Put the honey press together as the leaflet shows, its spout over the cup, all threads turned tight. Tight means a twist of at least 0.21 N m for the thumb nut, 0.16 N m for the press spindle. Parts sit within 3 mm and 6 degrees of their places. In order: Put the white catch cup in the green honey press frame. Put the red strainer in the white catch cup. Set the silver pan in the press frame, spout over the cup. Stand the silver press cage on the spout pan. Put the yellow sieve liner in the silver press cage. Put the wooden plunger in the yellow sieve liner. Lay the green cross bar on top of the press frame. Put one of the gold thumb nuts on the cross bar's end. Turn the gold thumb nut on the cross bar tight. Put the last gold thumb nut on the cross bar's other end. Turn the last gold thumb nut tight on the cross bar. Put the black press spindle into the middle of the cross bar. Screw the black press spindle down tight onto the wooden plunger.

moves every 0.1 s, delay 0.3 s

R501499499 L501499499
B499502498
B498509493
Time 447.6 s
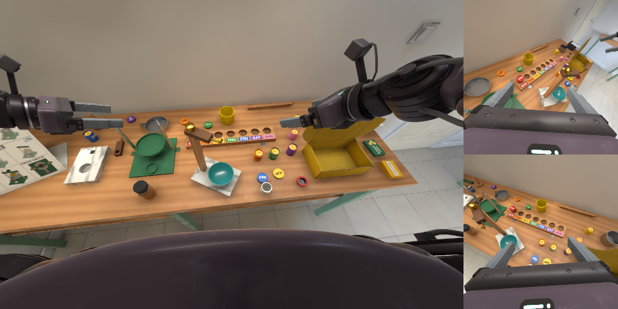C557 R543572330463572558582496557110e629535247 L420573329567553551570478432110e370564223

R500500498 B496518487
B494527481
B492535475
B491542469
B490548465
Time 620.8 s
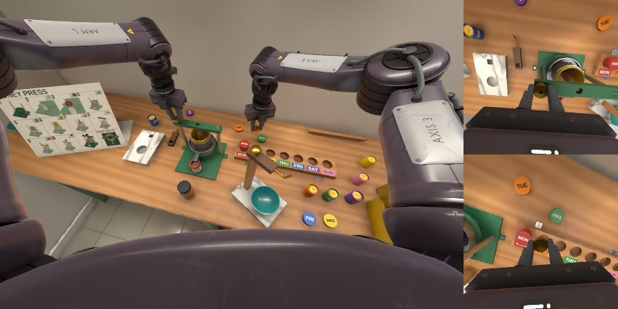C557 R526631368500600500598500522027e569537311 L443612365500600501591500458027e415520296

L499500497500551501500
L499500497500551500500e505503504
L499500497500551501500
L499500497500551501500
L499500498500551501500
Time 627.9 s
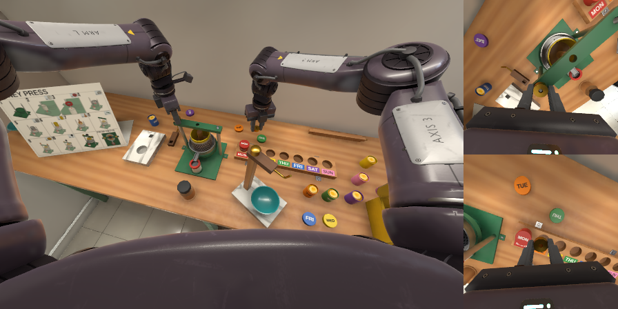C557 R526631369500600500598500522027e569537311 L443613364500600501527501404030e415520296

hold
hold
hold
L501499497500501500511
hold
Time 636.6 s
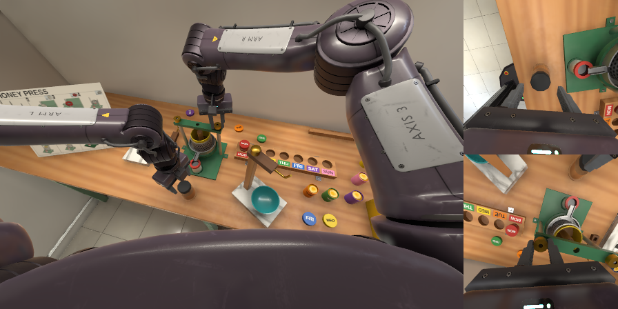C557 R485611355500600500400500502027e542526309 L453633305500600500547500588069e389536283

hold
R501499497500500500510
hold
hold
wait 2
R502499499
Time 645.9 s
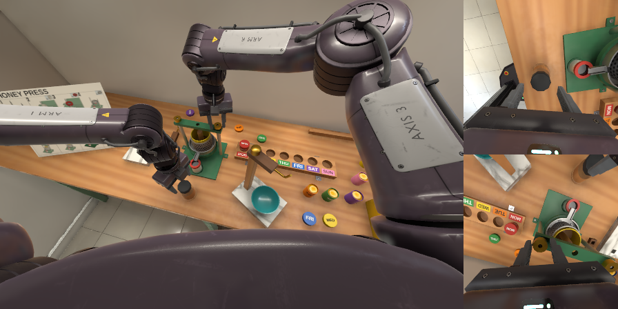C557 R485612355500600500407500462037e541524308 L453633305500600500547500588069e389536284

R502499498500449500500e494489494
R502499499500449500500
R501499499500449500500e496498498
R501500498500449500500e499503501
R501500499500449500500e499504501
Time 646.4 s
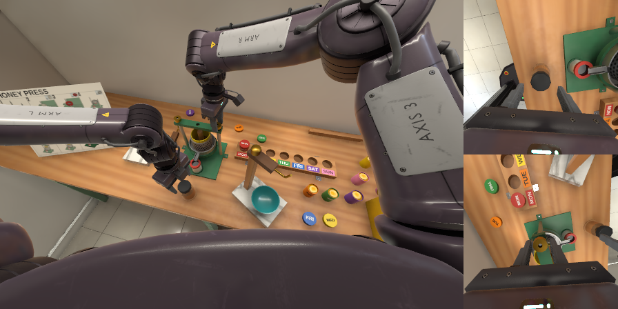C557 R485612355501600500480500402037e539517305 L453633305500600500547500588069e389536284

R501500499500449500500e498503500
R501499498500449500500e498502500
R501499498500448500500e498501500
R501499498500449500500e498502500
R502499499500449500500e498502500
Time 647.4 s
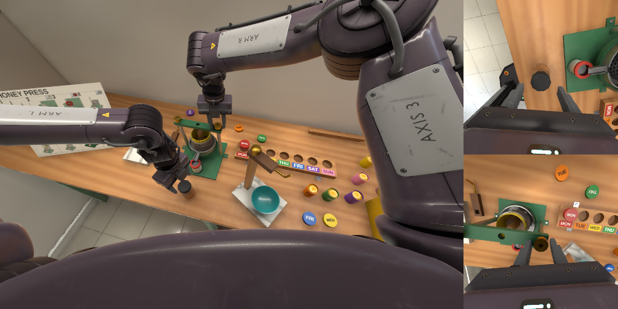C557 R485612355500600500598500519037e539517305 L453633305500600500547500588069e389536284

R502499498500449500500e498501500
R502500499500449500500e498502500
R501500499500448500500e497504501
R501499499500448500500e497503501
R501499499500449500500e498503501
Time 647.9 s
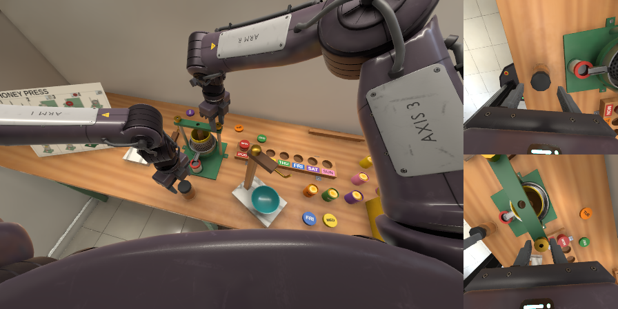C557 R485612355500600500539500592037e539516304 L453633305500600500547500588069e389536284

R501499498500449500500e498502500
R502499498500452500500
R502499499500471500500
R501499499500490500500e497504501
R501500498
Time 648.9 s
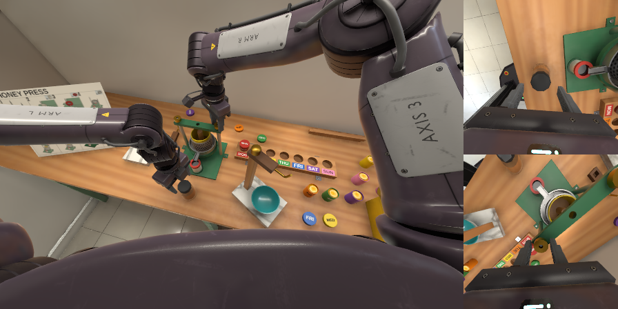C557 R485611355500600500439500579031e539516304 L453633305500600500547500588069e389536284

hold
R501500498500503500500
R501500498500522500500
R501500498500542500500
R501500498500550501500
R501500498500551501500
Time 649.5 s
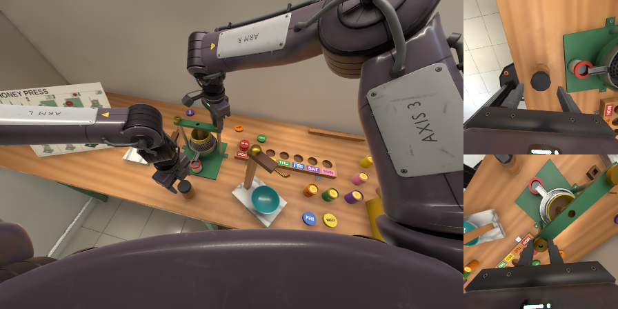C557 R485611355500600500451500587027e539517305 L453633305500600500547500588069e389536284

R501500498500551500500
R501500498500551500500
R501500498500552501500e500508503
R501500498500552501500e498503501
R501500497500551500500e496504501
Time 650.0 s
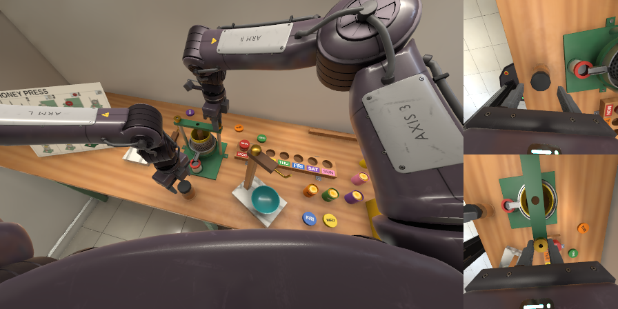C557 R485611355500600500545500590027e541524308 L453633305500600500547500588069e389536283

R501500497500551500500e497502500
R501500497500552500500e497500499
R501500497500552500500e496502500
R501500497500551500500e497502500
R501500497500551500500e497502500
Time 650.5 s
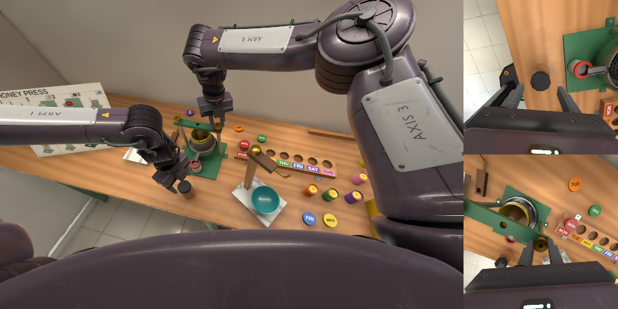C557 R485612355500600500599500512027e541524308 L453633305500600500547500588069e389536283

R500500497500551500500e497503500
R500500497500551500500e497503500
R500500497500551500500e497503500
R500500497500552500500e497502500
R500500498500551500500e497501499
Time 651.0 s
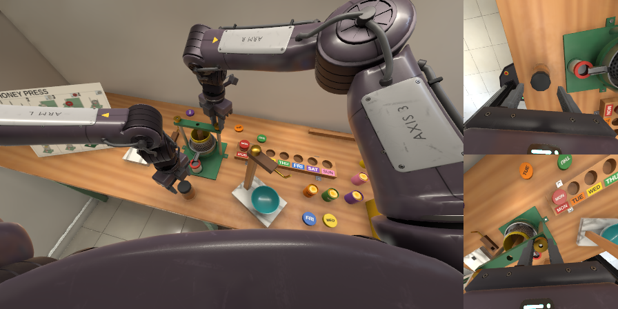C557 R485612355500600500565500424027e541524308 L453633305500600500547500588069e389536283

R500500498500551500500e497503500
R500500498500552500500e498503500
R500500498500552500500e497503500
R500500498500551500500e497503500
R500500498501551500500e498502500
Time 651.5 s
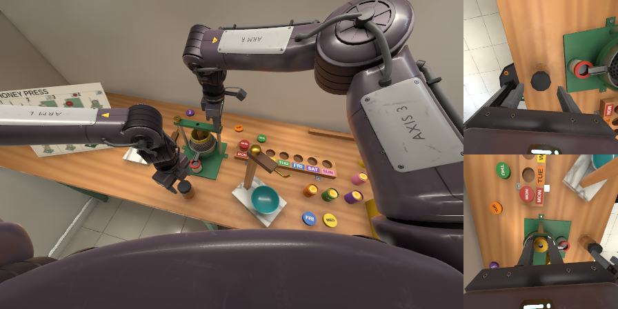C557 R485612355500600500472500404027e541524308 L453633305500600500547500588069e389536284

R500500498501551500500e497500499
R500500498500551501500
R500500498500552501500e500511504
R500500498500548501500
R500500498500529500500
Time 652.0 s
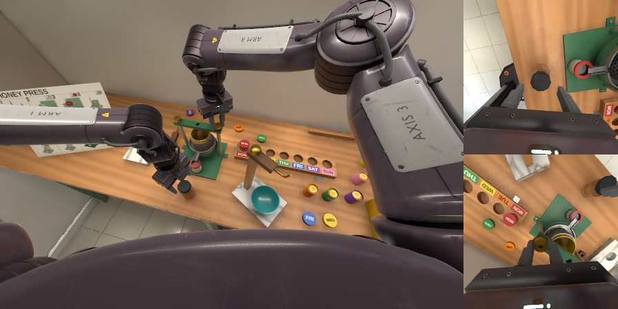C557 R485612355500600500405500470027e542525309 L453633305500600500547500588069e389536284

R501500498500510500500
hold
hold
R501500498500499501510
hold
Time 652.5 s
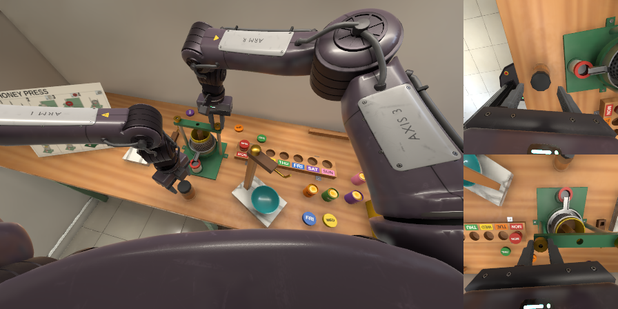C557 R485612355500600500401501516027e542528310 L453633305500600500547500588069e389536283

R501500498500500500500
hold
R501499499501496500500
R501499499500478500500
R502499499500459500500e495491496
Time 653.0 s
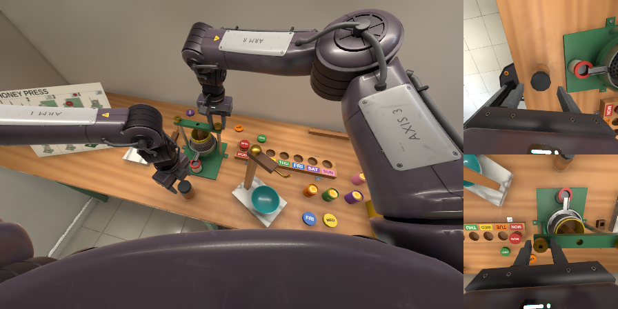C557 R485612355500600500401500516037e542528310 L453633305500600500547500588069e389536284

R502499499500451501500
R502499499500449500500
R501499499500449500500e492489494
R501499498500449500500
R501499498500449500500
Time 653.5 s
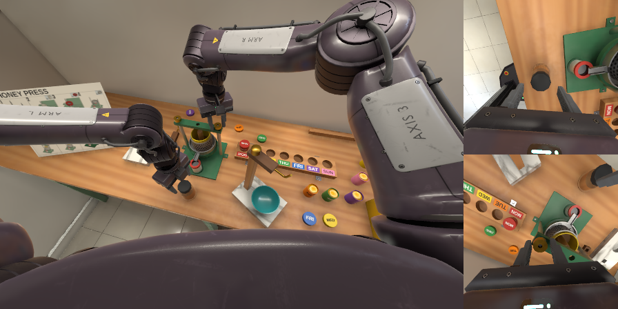C557 R485612355500600500415500447037e541523308 L453633305500600500547500588069e389536284

R501499498500449500500
R502499499500449500500
R502499499500449500500e497499499
R501500498500449500500e499504502
R501500499500449500500e498504501
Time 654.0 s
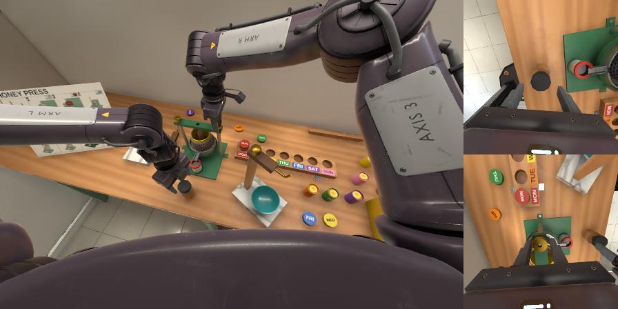C557 R485612355500600500497500400037e539517305 L453633305500600500547500588069e389536284

R501500499500449500500e498503500
R501499498500449500500e498502500
R501499498500449500500e497501500
R502499499500449500500e497501500
R502499499500449500500e498504501
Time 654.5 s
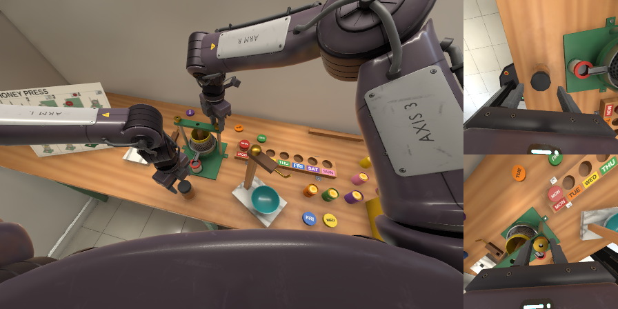C557 R485612355500600500581500442037e539517305 L453633305500600500547500588069e389536284

R501500499500449500500e498503500
R501500499500448500500e498502500
R501499498500448500500e498501500
R501499498500449500500e498502500
R502499498500449500500e498502500
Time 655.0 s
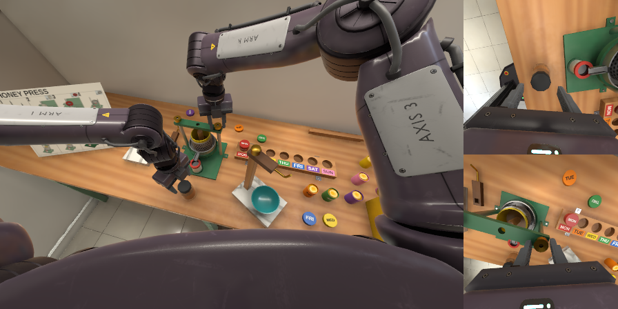C557 R485612355500600500593500535037e539517305 L453633305500600500547500588069e389536284

R502499499500449500500e498502500
R501499499500449500500e498502500
R501499499500449500500e498503501
R501499499500449500500e497502500
R502500499500449500500e497502500
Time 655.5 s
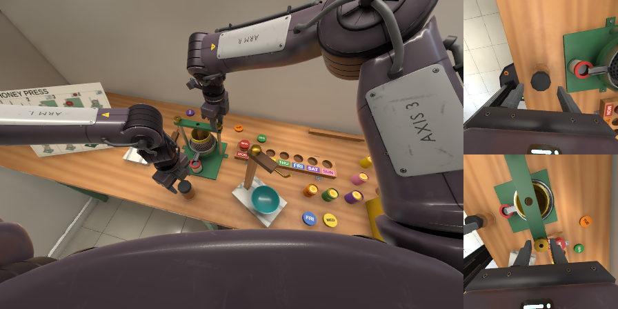C557 R485612355500600500523500597037e539517305 L453633305500600500547500588069e389536284

R501500498500452500500e498503501
R501499499500471500500
R501499499500490500500
hold
R502499498500500500463
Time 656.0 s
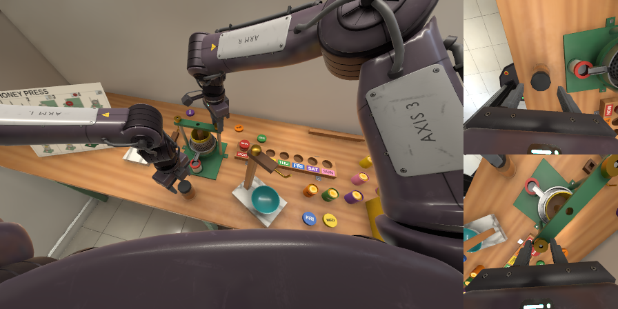C557 R485612355500600500443500582037e539517305 L453633305500600500547500588069e389536284

hold
hold
hold
hold
hold
R501499498500504500500
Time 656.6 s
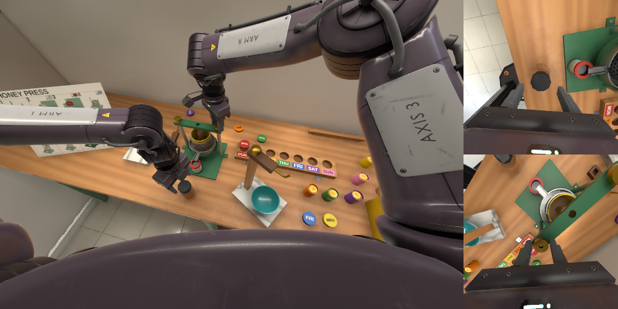C557 R485612355500600500441500581028e539516304 L453633305500600500547500588069e389536284

R501499498500522500500
R501499498500541501500
R501500498500550501500
R501500498500551500500
R501500498500551501500
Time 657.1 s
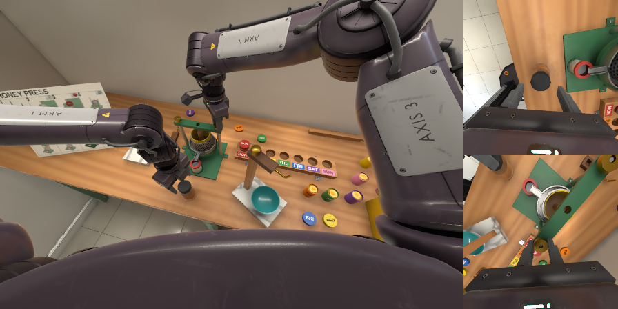C557 R485612355500600500470500595027e540519306 L453633305500600500547500588069e389536284

R502500498500551501500
R502500498500551500500e498507502
R501500497500552500500e496501499
R501500497500551500500e496501499
R501500497500551500500e497503500
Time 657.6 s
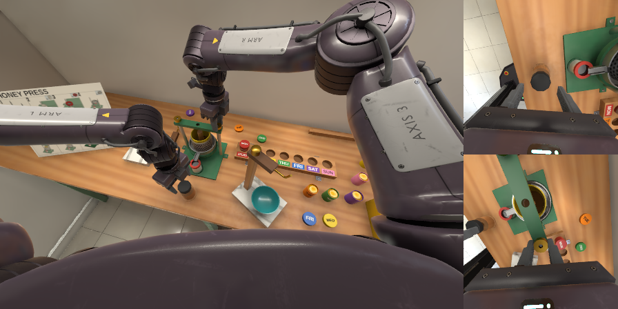C557 R485612355500600500563500578027e542524308 L453633305500600500547500588069e389536283

R501500497500551500500e499503500
R501500497500551500500e497502500
R501500497500551500500e497500499
R501500497500551500500e497503500
R500500497500551500500e497503500
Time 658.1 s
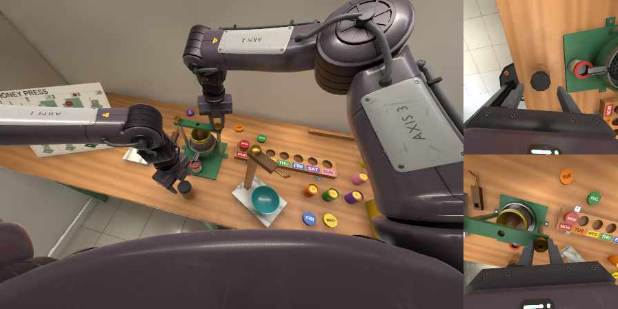C557 R485612355500600500600500491027e541524308 L453633305500600500547500588069e389536283

R500500497500551500500e497503500
R500500497500551500500e497503500
R500500497500551501500e498504501
R500500497500551500500e498501499
R500500498500551500500e496500499
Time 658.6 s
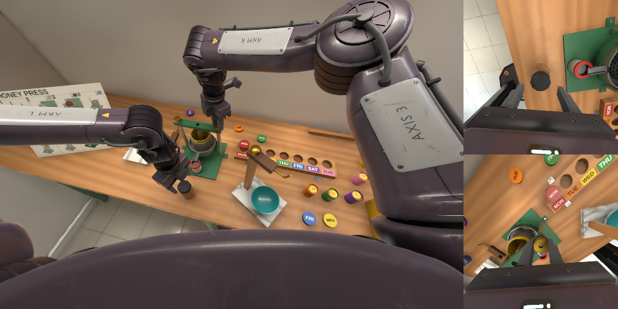C557 R485612355500600500547500412027e541525308 L453633305500600500547500588069e389536283

R500500498500551500500e498503500
R500500498501551500500e498502500
R500500498501551500500e497502500
R500500498500551500500e497503500
R500500498500551501500e496503501
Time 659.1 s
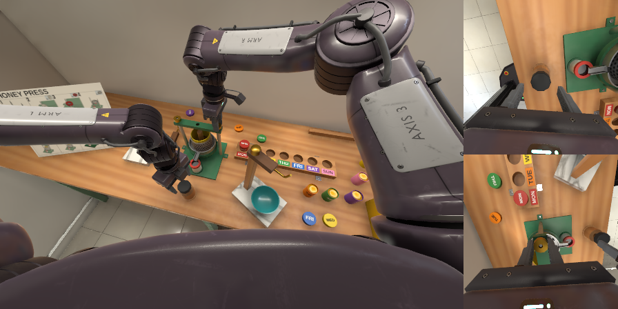C557 R485612355500600500453500412027e541524308 L453633305500600500547500588069e389536283

R500500499500551501500
R500500499501551501500
R500500499501548500500e500511503
R500500499500530501500
R501500499500510501500
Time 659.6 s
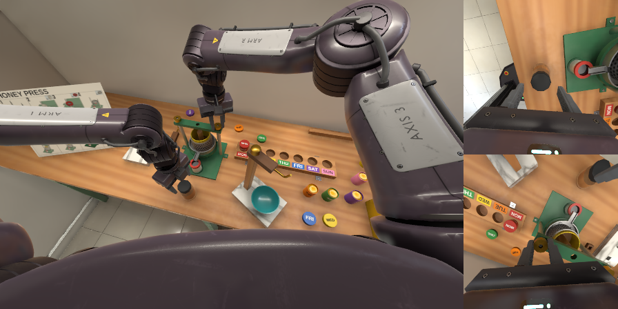C557 R485612355500600500401500489027e542527309 L453633305500600500547500588069e389536284

hold
hold
R501500499500500500510
hold
hold
hold
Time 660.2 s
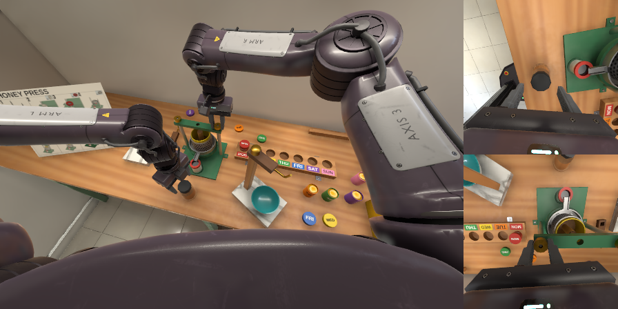C557 R485612355500600500401500516027e542528310 L453633305500600500547500588069e389536284

hold
hold
R502499498500488501500
R501499498500467501500
R501499498500454500500
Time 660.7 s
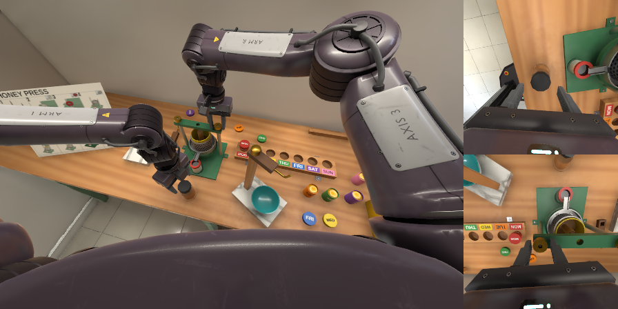C557 R485613355501600500401501516037e542528310 L453633305500600500547500588069e389536284

R501499498500450500500e492489495
R501499498500449500500
R502498499501449500500
R502499499501448500500
R502500499500449500500e491488493
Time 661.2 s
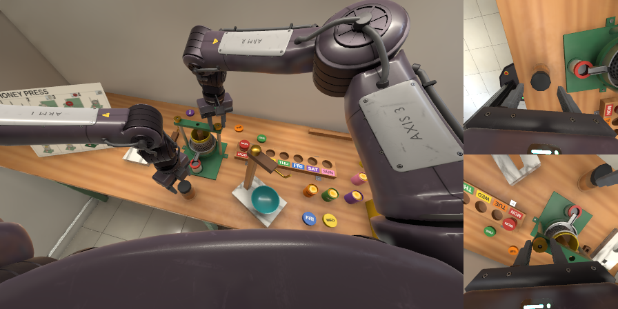C557 R485613355500600500415500447037e541523308 L453633305500600500547500588069e389536284

R501500498500449500500
R501498498500449500500e494496497
R501499498500449500500e497502500
R501500499500449500500e497504501
R502500499500449500500e497503501
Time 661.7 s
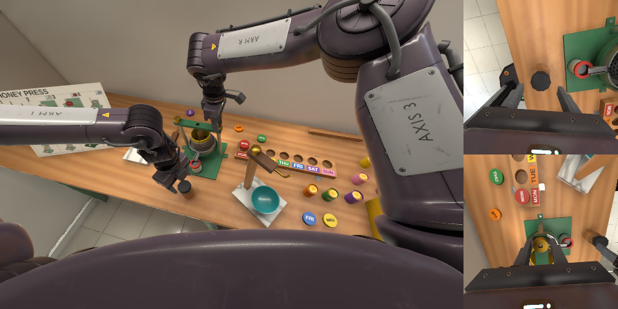C557 R485612355500600500497500400037e539517305 L453633305500600500547500588069e389536284

R501499499500449500500e498503501
R501499498500449500500e498504501
R501499498500449500500
R502500499500449500500e497501499
R501499499500448500500e499504501
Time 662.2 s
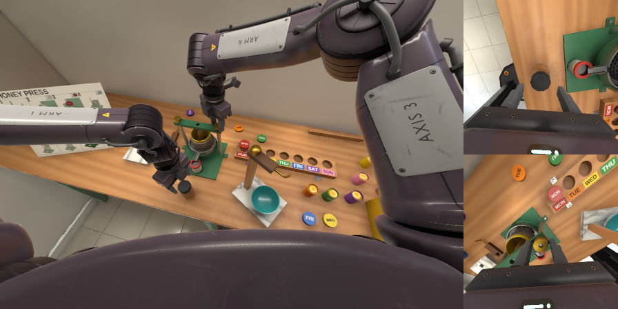C557 R485612355500600500581500442037e539518305 L453633305500600500547500588069e389536284

R501499499500448500500e499505502
R502499499500449500500e499503501
R502500498500449500500e498501500
R501499498500449500500e497500499
R501499498500449500500e497502500
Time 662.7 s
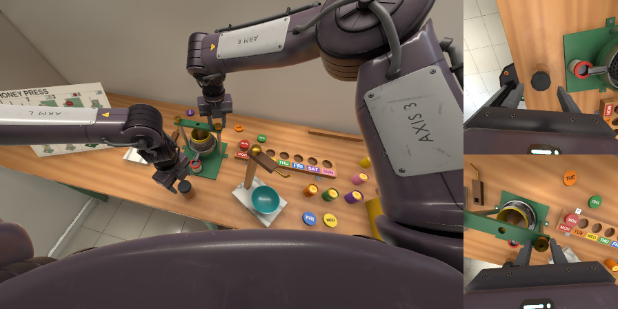C557 R485612355500600500593500536037e539517305 L453633305500600500547500588069e389536284

R501499499500449500500e498504501
R501499499500460500500
R502500499500481500500
hold
R501499499
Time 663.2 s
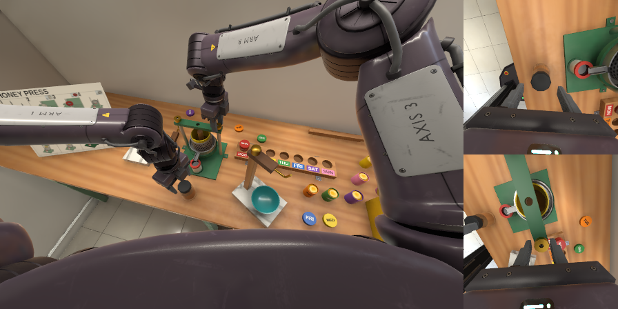C557 R485612355500600500525500597037e539517305 L453633305500600500547500588069e389536284

R501499499500501501463
hold
hold
hold
hold
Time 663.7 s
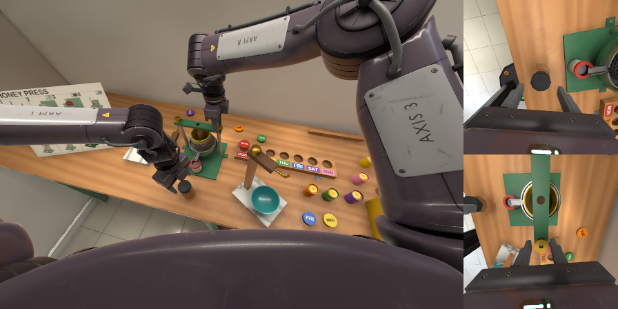C557 R485612355500600500516500599037e539517305 L453633305500600500547500588069e389536284

hold
R501499498500512500500
R501499498500532500500
R501499498500546500500
R501499498500551500500
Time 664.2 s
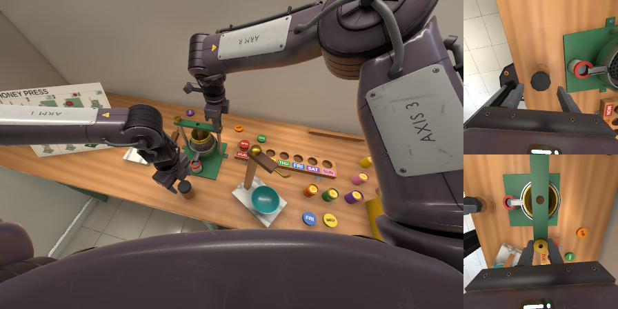C557 R485612355500600500519500598027e539517305 L453633305500600500547500588069e389536284

R501499498500552500500
R501499497500551500500
R501499497500551500500e499507502
R501499497500551500500e497503500
R501499497500551500500e497503500
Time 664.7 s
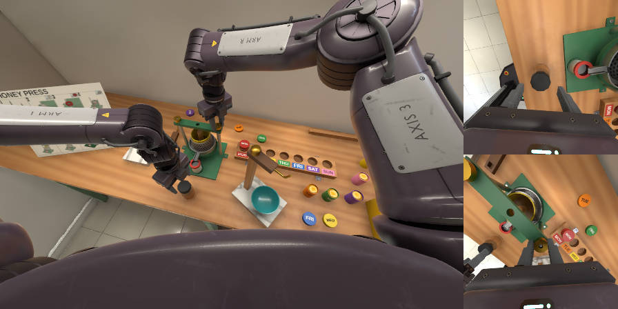C557 R485613355500600500588500547027e541524308 L453633305500600500547500588069e389536283

R501499497500551500500e498503500
R500499497500551500500e497503500
R500499497500551500500e497503500
R500499497500551500500e498501499
R500499497500551500500e497500499
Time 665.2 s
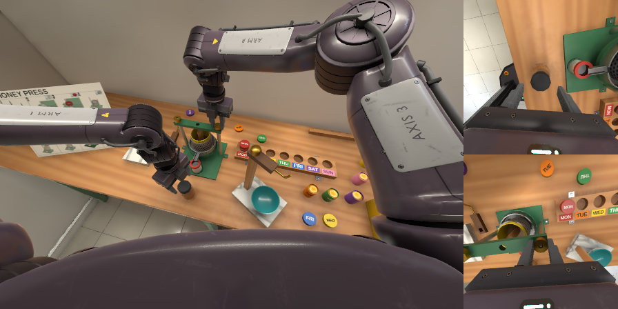C557 R485612355500600500588500453027e542525308 L453633305500600500547500588069e389536283

R500499498500551500500e498503500
R500499498500551500500e497503500
R500499498501551500500e498501499
R500499498501551500500e497500499
R500499498500551501500e498501500
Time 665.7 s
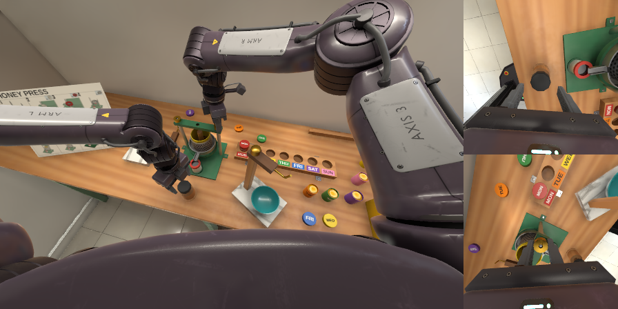C557 R485613355500600500510500401027e541525308 L453633305500600500547500588069e389536283

R500499498500551501500e498501500
R500499498500551500500e497503500
R500499498500552500500e498505501
R500499498501552501500
R501499498500552501500
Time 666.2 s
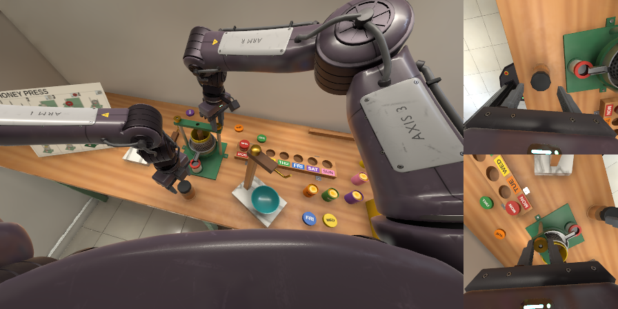C557 R485613355500600500423500436027e541525308 L453633305500600500547500588069e389536283

R501499497500541500500
R501500498500520500500
hold
hold
R501500499500500500511
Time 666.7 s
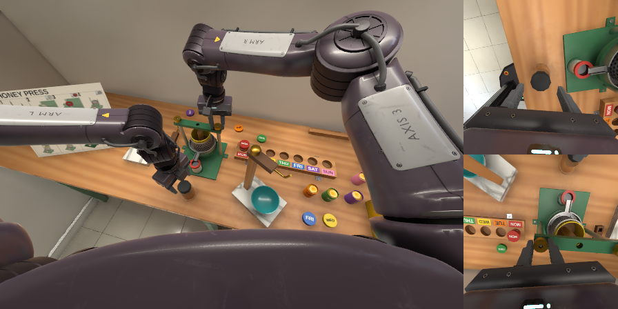C557 R485613355501600500401501515029e543529310 L453633305500600500547500588069e389536284

hold
hold
hold
hold
hold
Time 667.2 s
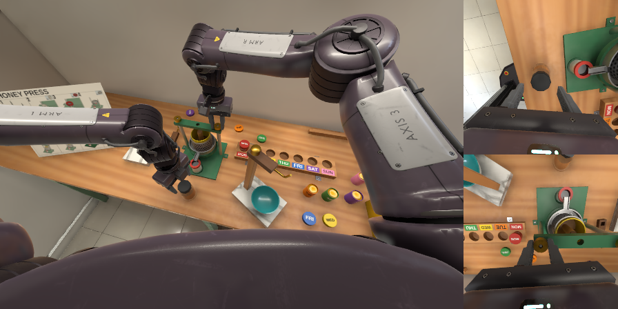C557 R485613355500600500401500517036e542529310 L453633305500600500547500588069e389536284

hold
hold
R501499498
R501498498
R501493498e496494497
R502486499e497487495
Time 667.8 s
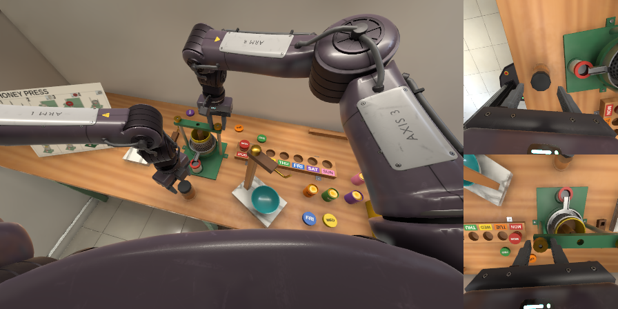C557 R485613355500600500401500516039e543529310 L453633305500600500547500588069e389536284

R509478501e500484495
R517475504e508484495
R531485508e517491499
R542495512e525496501
R547499514e527498501
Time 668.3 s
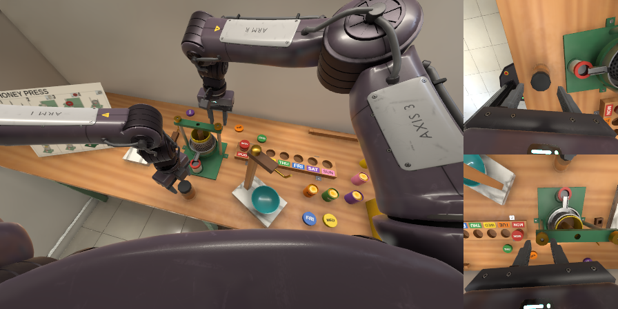C557 R488604356500600500401500516039e545522308 L453633305500600500547500588069e389536284

R547500514e526500500
R546500512e523500499
R545500512
R540506511
R533514509
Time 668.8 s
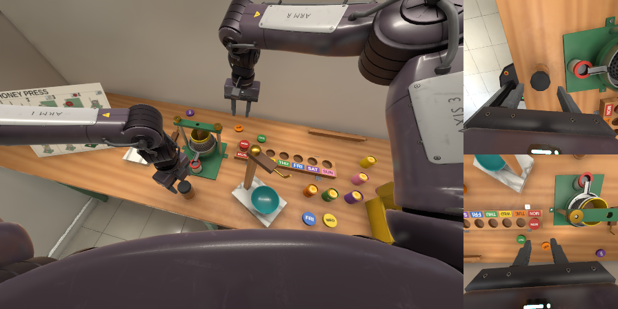C557 R512603364500600500401500516039e560520308 L453633305500600500547500588069e388536283

R519517505
R507515501
R501508499
R500502498
hold
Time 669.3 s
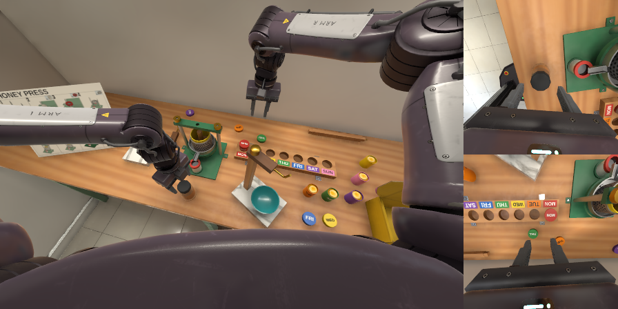C557 R526610369500600500401500516039e567523308 L453633305500600500547500588069e388536283

hold
L501501499500504500500
L500504499500508500500
L500509499500513500500
L500513499500516500500
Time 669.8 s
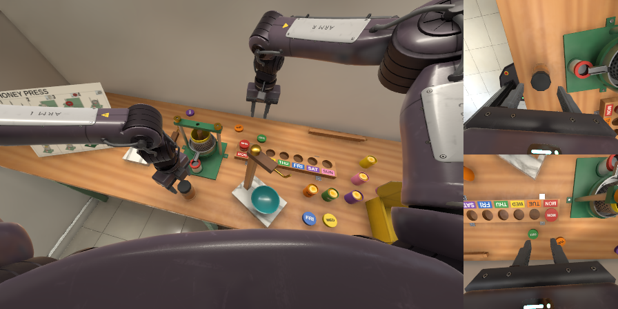C557 R526611369500600500401500516039e568524308 L453633305500600500549500587069e389536284

L500518499500512500500
L500520499500506500500
L500517498
L501512499500500500460
L501506499500500500460
